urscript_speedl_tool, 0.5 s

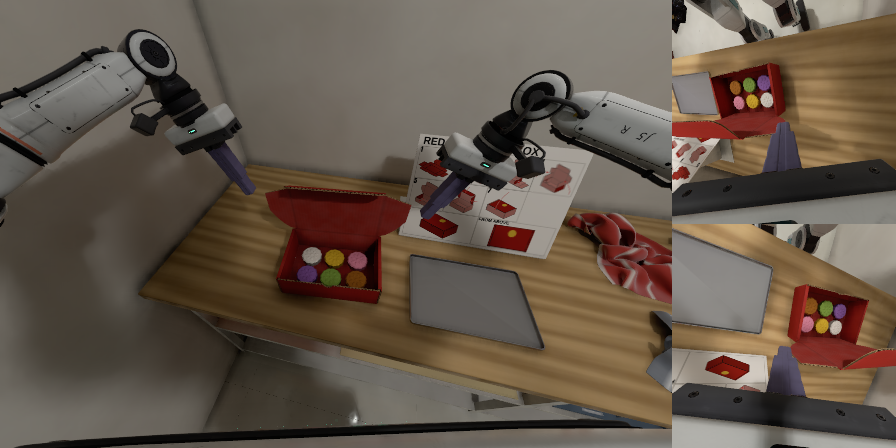R 208 360 361, -34 94 4, -93 -34 12, 0. L -203 330 409, 34 94 -5, -93 35 12, 0. Base. Head -2 48. Camera 1358, 0 74 67, 100 0 0

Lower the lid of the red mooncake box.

speedl(in_tool([-0.033, 0.006, 0.003, 0.00, 0.00, 0.00]), a=5) # right
rq_move(255) # right
speedl(in_tool([-0.037, 0.021, 0.052, 0.00, 0.00, 0.00]), a=5) # left
rq_move(254) # left
set_base([0.000, 0.000, 0.000])
set_head([0.00, 0.00])
